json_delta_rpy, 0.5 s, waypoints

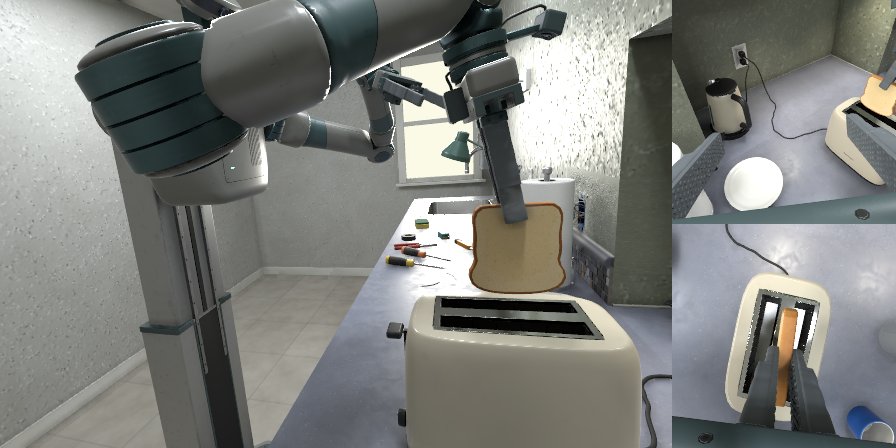R 667 -303 1243, 21 0 -98, 7 -100 1, 12. L 569 144 1418, 71 -55 -45, -56 -82 12, 128. Camera 597 -780 1336, -31 93 -20, 95 29 -9

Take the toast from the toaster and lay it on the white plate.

{"right": {"position": {"x": 81.7, "y": 197.5, "z": -36.7}, "rotation": {"roll": -6.4, "pitch": -1.3, "yaw": 30.9}}, "left": {"position": {"x": 0.9, "y": 1.3, "z": -0.3}, "rotation": {"roll": -0.1, "pitch": 0.0, "yaw": 0.0}}}
